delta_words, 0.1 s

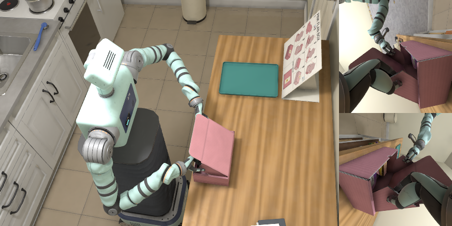R -38 1464 729, 80 58 -13, 23 -11 97, 0, tips 14 27 104, 18 36 103, 3 37 104. L 7 1462 949, 72 54 -43, 36 25 90, 0, tips 13 -34 102, 18 -43 104, 4 -46 103. Base. Camera 2454, -11 81 58, 99 13 0

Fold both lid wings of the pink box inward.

R right 2 up 5 near 4 tipaway 1 tipleft 3t501500500i499500500m500499500 L right 4 up 4 away 1 tipaway 1 tipleft 3t500501500i500501500m500501500 B500500500
